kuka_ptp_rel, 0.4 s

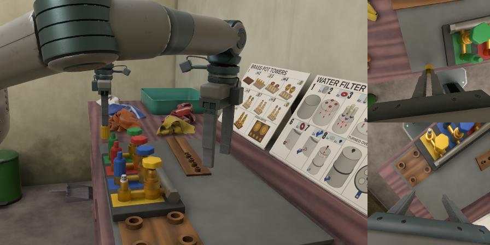R joints 116 51 -112 90 -74 88 80, 635 -381 1019, 0 0 -100, 70 71 0, 90. L joints 98 53 -91 136 97 -90 -100, 429 232 947, 0 0 -100, -5 -100 0, 13. Torso joints 650. Base. Camera 344 -1045 1277, 29 92 -25, 96 -29 4

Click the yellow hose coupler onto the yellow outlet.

R: PTP_REL {A1 0.05, A2 0.04, A3 0.00, A4 0.14, A5 -0.02, A6 0.00, A7 0.10}
L: PTP_REL {A1 4.59, A2 -12.16, A3 3.35, A4 -4.51, A5 6.82, A6 -0.59, A7 8.14}
L: GRIP(0.2)
